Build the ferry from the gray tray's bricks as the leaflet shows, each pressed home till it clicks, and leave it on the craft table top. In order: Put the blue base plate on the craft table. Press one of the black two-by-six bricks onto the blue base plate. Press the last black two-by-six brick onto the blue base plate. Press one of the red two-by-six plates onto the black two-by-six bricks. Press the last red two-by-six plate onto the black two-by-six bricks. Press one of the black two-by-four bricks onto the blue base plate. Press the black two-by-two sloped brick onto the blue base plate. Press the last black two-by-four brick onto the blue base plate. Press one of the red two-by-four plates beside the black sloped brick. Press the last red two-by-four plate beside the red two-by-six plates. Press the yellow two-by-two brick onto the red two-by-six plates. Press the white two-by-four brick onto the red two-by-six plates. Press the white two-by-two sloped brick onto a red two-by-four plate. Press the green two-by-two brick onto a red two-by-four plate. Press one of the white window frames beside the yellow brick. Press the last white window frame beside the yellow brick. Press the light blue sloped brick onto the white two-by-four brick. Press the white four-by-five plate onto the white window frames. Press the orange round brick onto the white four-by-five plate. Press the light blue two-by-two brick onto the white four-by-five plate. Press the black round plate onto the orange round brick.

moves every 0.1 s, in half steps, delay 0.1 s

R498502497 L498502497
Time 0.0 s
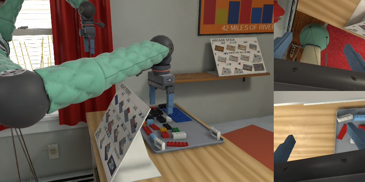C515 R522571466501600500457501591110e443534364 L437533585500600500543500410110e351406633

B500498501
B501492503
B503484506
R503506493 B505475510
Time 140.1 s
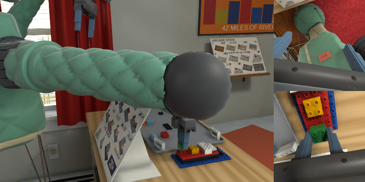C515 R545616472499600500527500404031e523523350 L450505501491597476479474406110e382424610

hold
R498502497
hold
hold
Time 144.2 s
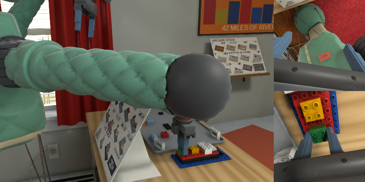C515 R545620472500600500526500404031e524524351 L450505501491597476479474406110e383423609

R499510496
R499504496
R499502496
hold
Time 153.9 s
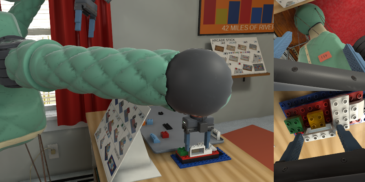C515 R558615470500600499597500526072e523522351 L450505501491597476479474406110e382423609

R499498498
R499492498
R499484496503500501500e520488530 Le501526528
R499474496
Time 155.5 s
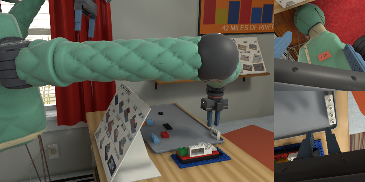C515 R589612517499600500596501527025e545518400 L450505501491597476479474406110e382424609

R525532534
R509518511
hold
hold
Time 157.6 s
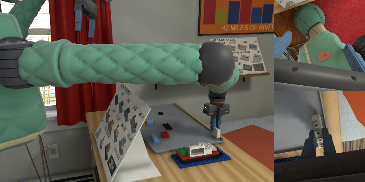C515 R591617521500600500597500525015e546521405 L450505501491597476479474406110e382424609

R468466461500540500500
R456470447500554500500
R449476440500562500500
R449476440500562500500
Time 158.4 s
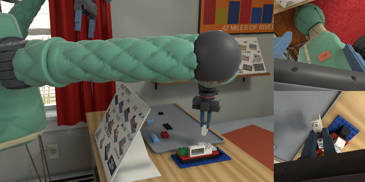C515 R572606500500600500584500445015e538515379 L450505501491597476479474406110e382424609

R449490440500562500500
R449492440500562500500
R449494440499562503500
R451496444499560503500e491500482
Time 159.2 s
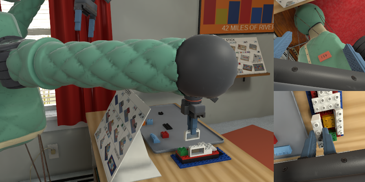C515 R555605481500600500527500404015e528517358 L450505501491597476479474406110e382424609

R501524497500502500500
hold
hold
hold
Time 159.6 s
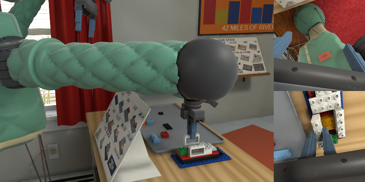C515 R555608481500600500526500403015e528518359 L450505501491597476479474406110e382423609

R498506497
R497512499
R499520498
R501526497
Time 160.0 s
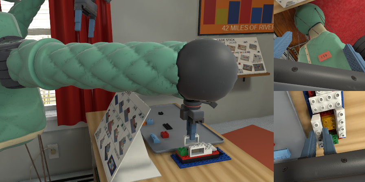C515 R555610481500600500526500403015e529519359 L450505501491597476479474406110e382423609

R499524496
R501516494
R501510494
R499508496
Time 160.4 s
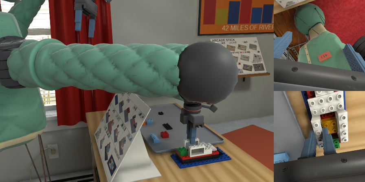C515 R555614481500600500526500403015e529520360 L450505501491597476479474406110e382423609

R498510497
R501512497
R501516497
R499520496
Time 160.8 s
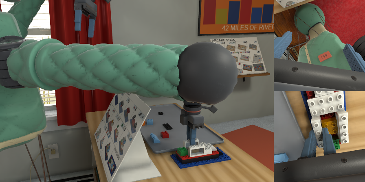C515 R555615481500600500526500403015e529520360 L450505501491597476479474406110e382423609

hold
hold
R499508496
R499502496
hold
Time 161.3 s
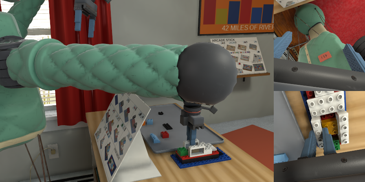C515 R555615481500600500526500403015e529520360 L450505501491597476479474406110e383424609

R498500497
R498500497
hold
R501500497500500500510
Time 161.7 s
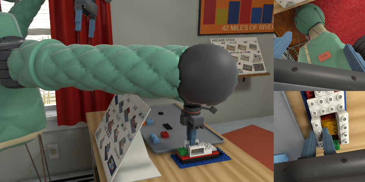C515 R555615481500600500526500403015e529520360 L450505501491597476479474406110e382424609

R501500497500500500509
hold
hold
hold
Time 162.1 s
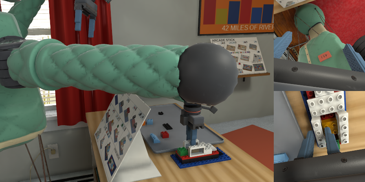C515 R555615481500600500526500403024e529520360 L450505501491597476479474406110e382423609

R499496496e521488539
R499488496e520486537
R501478497e517488530
R497476499500500500540e517494530
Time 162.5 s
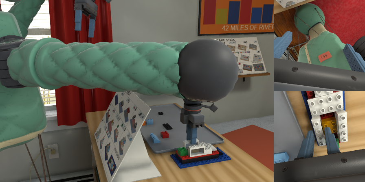C515 R555612481500600500526500403024e529518359 L450505501491597476479474406110e382423609

R484476513500500500540
R469486530500500500540
R445492555500502500537
R425500575e552492605
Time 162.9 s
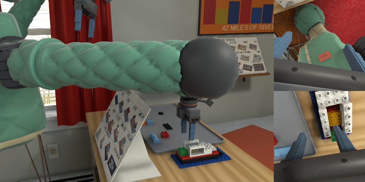C515 R548608488500600500525500403072e531517364 L450505501491597476479474406110e382424609

R415502586e556488621
R415506586500502500500e553494628
R414524585e550504635
R417546581e546518640
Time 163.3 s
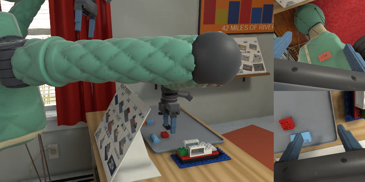C515 R531610507500600499524499403073e540516384 L450505501491597476479474406110e382424609

R435556562e536526625
R455556541e526528602
R480534518503502501500 Le501524531
R494514502
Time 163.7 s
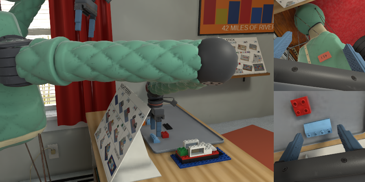C515 R521620517500600500524500403073e544520398 L450505501491597476479474406110e383422609

hold
hold
R501516497
R501530497
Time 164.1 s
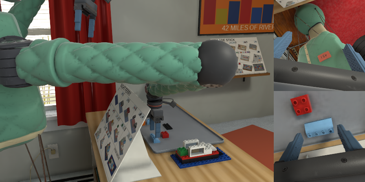C515 R520621517500600500523500403073e544521398 L450505501491597476479474406110e382423609

R501532497e509514542
R501522497
R501514497
R499510496500500500460
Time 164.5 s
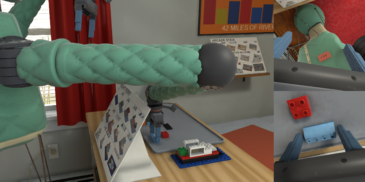C515 R521626517500600500524500403073e545523399 L450505501491597476479474406110e382423609

R499504496500500500460
R501502497500500500460
R501502497500500500460
R499500498500500500490
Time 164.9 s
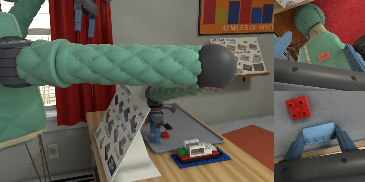C515 R521627517500600500524500403063e545523400 L450505501491597476479474406110e382423609

R499492498500500500490
R501484497500500500490
R499472496
R501462494
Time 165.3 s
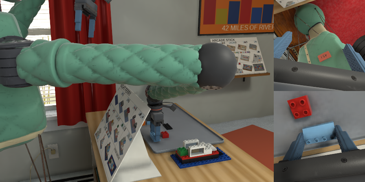C515 R521623517500600500523500403063e544522399 L450505501491597476479474406110e382423609

R515456483e501480509
R532454469e497476492
R560458449500498500500e491480468
R582466432e485488452
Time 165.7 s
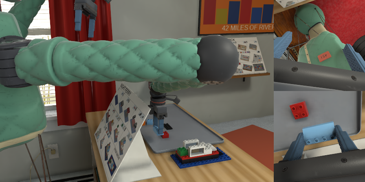C515 R527613511500600500524500403063e542517389 L450505501491597476479474406110e383423609

R594466421e481492445
R593464420e482490454
R592478421499498498500
R593492423
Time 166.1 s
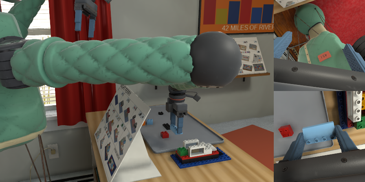C515 R547606495500600500525500403063e535515371 L450505501491597476479474406110e382423609

R591504424500498500500
R592502425e493504486
R570508440e501500502
R548510459
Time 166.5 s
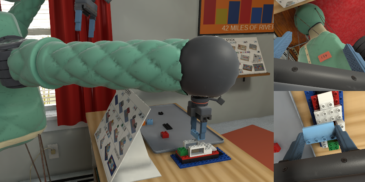C515 R565607481499600501526501403063e529517360 L450505501491597476479474406110e382423609

R523510477
hold
hold
hold
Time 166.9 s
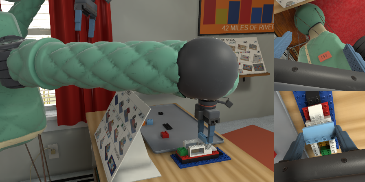C515 R568608479500600500526500403063e529518359 L450505501491597476479474406110e382423609

R501506497
R501512497
R499522498
R498526497
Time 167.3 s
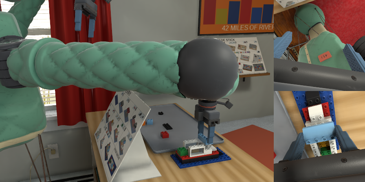C515 R568610479500600500526500403063e529518360 L450505501491597476479474406110e382423609

R498524497
R498516497
R498510497
R499508496
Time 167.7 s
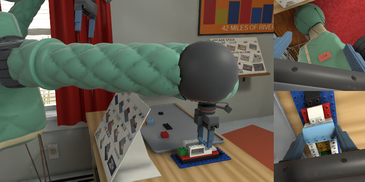C515 R568614479500600500526500403063e529519360 L450505501491597476479474406110e382423609

R499510496
R499514496
R499522496
R499528496
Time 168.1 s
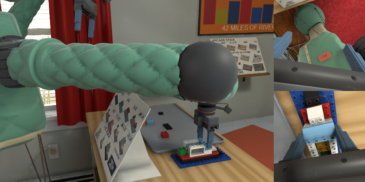C515 R568614479500600500526500403063e530520361 L450505501491597476479474406110e382423609

R499528496
hold
R499512496
R499502496
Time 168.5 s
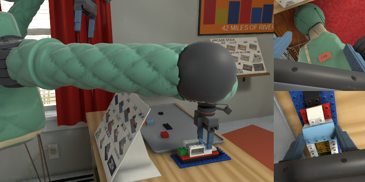C515 R568615479500600500526500403063e530520361 L450505501491597476479474406110e383423609

R499500496
R498500497
hold
hold
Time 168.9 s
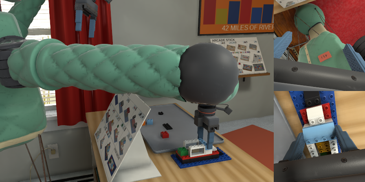C515 R568615479500600500526500403063e529520360 L450505501491597476479474406110e382423609

hold
hold
R501500497500500500510
R501500497500500500509
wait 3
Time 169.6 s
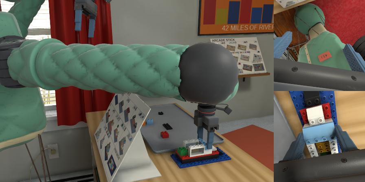C515 R568615479500600500526500403067e529520361 L450505501491597476479474406110e382423609

hold
R499500496
R499494496
R501484497
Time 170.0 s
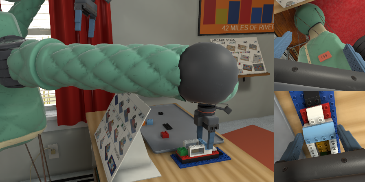C515 R568614478500600500526500403072e529520360 L450505501491597476479474406110e382423609

R499474498e519486536
R494474506500498500510
R486482523500496500500
R473490551500494500500
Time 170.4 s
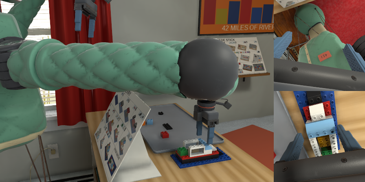C515 R567609481500600500527500404082e530518361 L450505501491597476479474406110e382424609

R458496582500492500500
R449500601500490500500e557488623
R447500606500488500500e554484630
R447500606500488500500
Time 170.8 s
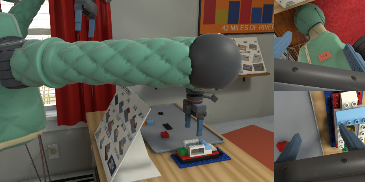C515 R557608501500600500534500406082e538515378 L450505501491597476479474406110e382423609

R448502603500488500500
R446500604503488501500e539498640
R447504602503488501500
R447504602500488500500
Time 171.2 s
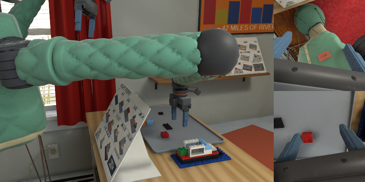C515 R548608521500600500541500409082e543514394 L450505501491597476479474406110e382424609

R446506604500488500500
R449504605500488500500e515508648
R446506604500488500500e509508652
R448508603502490499500e502514649
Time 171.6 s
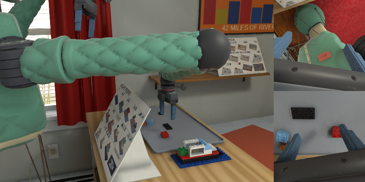C515 R535609547500600499550499413082e547514424 L450505501491597476479474406110e382423609

R446510604503488501500e496520644
R450508602503488501500e489520644
R446508604502488499500
R446508604502490499500
